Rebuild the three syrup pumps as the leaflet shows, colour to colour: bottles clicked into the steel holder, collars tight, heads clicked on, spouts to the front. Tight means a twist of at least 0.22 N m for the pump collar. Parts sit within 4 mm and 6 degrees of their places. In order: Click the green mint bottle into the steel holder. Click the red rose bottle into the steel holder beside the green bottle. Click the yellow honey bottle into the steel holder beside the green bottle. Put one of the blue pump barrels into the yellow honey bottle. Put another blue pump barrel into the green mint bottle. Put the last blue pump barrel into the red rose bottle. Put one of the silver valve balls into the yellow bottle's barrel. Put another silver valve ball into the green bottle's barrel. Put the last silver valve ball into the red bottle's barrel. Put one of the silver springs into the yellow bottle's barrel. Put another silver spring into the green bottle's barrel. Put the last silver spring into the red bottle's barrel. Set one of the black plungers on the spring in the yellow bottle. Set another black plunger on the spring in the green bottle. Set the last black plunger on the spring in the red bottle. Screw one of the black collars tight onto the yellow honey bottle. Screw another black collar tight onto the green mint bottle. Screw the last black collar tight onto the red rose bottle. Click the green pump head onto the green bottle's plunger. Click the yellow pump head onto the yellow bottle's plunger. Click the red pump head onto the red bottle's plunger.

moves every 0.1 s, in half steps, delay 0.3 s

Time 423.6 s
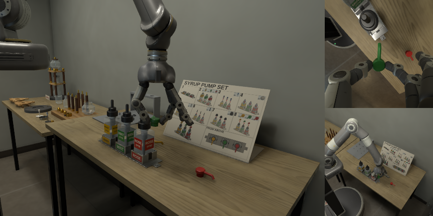C514 R497541416499600499598501522026t500474676i530595676m500523678r470604673e445395449

R476472537502438502500
R474478539502438502500
R474482541502438500500
R474488543502438500500
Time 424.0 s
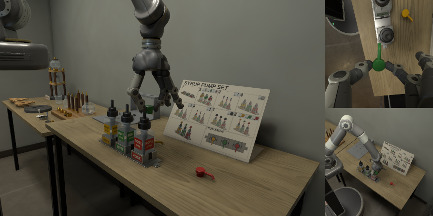C514 R492534424499600500576501565026t500474676i530595676m500523678r470604673e436387447

R471492544502438502500
R471494544502438502500
R469496546504440500500
R469498546504440500500
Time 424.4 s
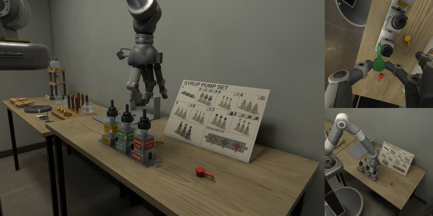C514 R485531433498600500536500593026t500474676i530595676m500523678r470604673e430382445

R469498546504438500500
R469500548502438500500
R469500548502438500500
R469502548504438500500
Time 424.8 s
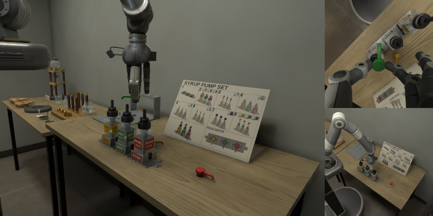C514 R478531444498600502489498599026t500474676i530595676m500523678r470604673e425379443

R471504546504438500500
R476508537504448500500e498498506
R485516523502466498500
R491516512502482498500
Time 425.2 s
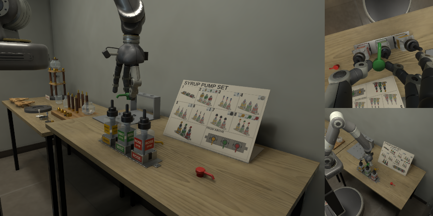C514 R472531454497600502443497582026t500474676i530595676m500523678r470604673e423378443

R496508504
R500502500
hold
R500500500
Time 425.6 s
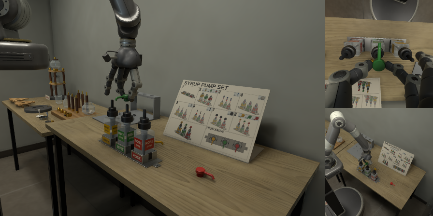C514 R469534458497600503430496571026t500474676i530595676m500523678r470604673e424379444

R502502500496502506500t500517494i500503499m500473489r500505496
R506504502487502515500t500527488m500459479
R512508507481502521500t500529487i500501499m500457477r500505497
R512508509479502523500t500530487i500499500m500456476r500504497
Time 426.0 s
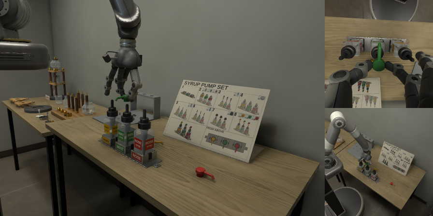C514 R469534458496600502430496572026t500474676i530595676m500523678r470604673e425379445

R510508507479500523500t500529487i500498501
R508508506479500521500
R504508506483500517500
R502506504489500509500
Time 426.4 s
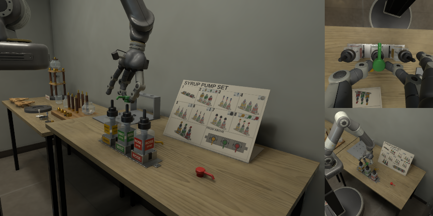C514 R471535459479597487432495573024t500475675i530596675m500523678r470604673e433386454

R500504498
hold
R496500498
R496500498502500498500
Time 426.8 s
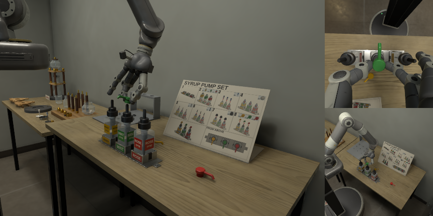C514 R472537459472594479432496573024t500475675i530595676m500523678r470602674e437391459

R496500496506500492500
R494500494515500485500
R494500494521500479500
R492500494523500477500
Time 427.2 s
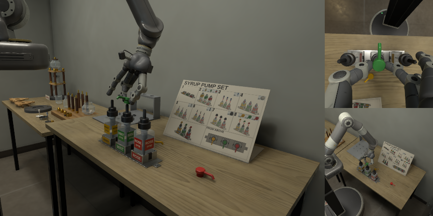C514 R471537459474595481432496573024t500475675i530595676m500523678r470602674e436389458

R494502494523500477500
R496502496521500479500
R496502496515500485500
R498500498506500492500
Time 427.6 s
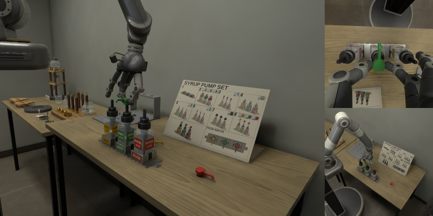C514 R470538458490599497431495572024t500475675i530595676m500523678r470602674e430383448

R500500500
hold
R500500500502500500500
hold
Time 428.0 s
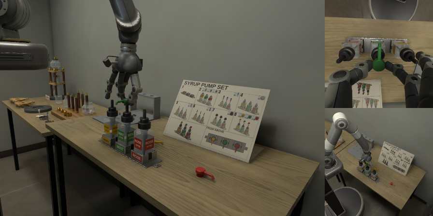C514 R470538458497600504431495572024t500475675i530595676m500523678r470602674e428381444

hold
R500506500
R500510500
R500512500
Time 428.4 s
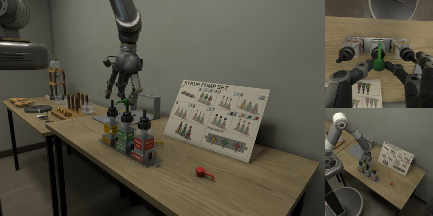C514 R470538457497600504431495572024t500475675i530595676m500523678r470602674e428381443

R500514500
R500516500
R500516500
hold
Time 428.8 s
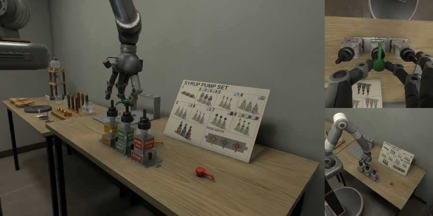C514 R470539457497600505431495572024t500475675i530595676m500523678r470602674e429381443

hold
R500504502498500502500
R500500502496500504500
R502498504496500504500
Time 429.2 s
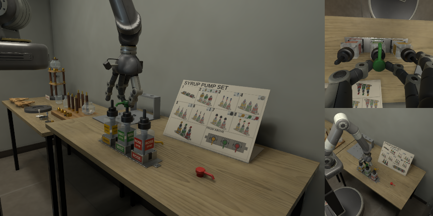C514 R470540457497600505431495572024t500475675i530595676m500523678r470602674e430382443

R504496502
R502496500498500502500
hold
hold
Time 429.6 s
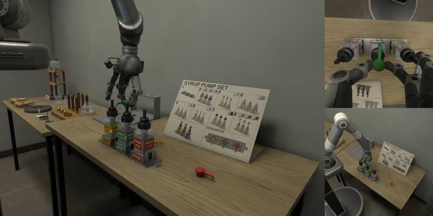C514 R470539458495600502431495572024t500475675i530595676m500523678r470602674e430382445

Rt500521492i500499500m500465484r500505497
Rt500507498i500499500m500487496r500502499
Rt500499500i500501500m500501500r500501500
Rt500498500i500501500m500502500r500499501
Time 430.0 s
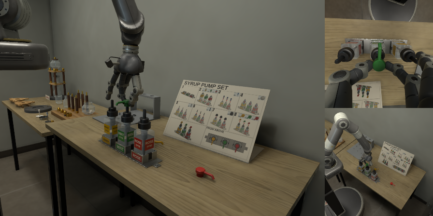C514 R470539458494600502431495572024t500475675i530595676m500523678r470602674e430382446

Rt500497500m500503500
Rt500496500m500503500
Rt500491500i500514492m500509500r500509494
Rt500493500i500517490m500507500r500512492
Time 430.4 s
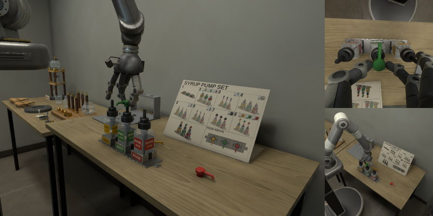C514 R470539458494600502431495572030t500472675i530596676m500526678r470603674e430382446

Ri500516490r500518487
Ri500515489r500512491
Ri500512491
Rr500505496
